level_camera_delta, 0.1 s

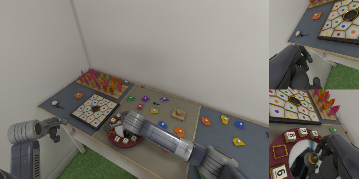R -54 598 376, 0 100 2, -26 -2 96, 18, tips 17 24 107, 18 70 108, 7 43 74, -10 40 66, -21 39 60. L -383 573 326, 0 100 0, 38 0 -93, 25, tips 16 -19 106, 16 -75 107, 6 -44 74, -10 -40 66, -21 -39 60. Base. Camera 1413, -1 66 75, 100 2 0

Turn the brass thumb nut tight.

R498499502501450501501t500500500i500501500m500500499r500500500l500500499 L500500500500500500501t500501500i499500500m500500501r500500501l500500500 B500500500
